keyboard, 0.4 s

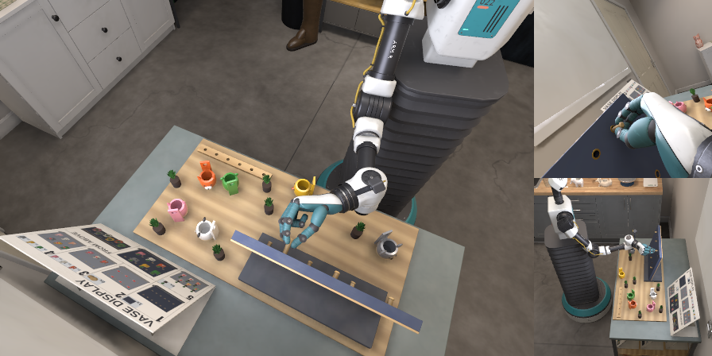R 50 636 216, -47 23 -85, -88 -25 41, 0, tips 15 41 124, 24 59 125, 7 54 125, -10 42 58, -21 41 53. Base. Camera 914, -1 86 50, 100 1 0

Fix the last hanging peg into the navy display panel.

> a3 f2 s6 x1
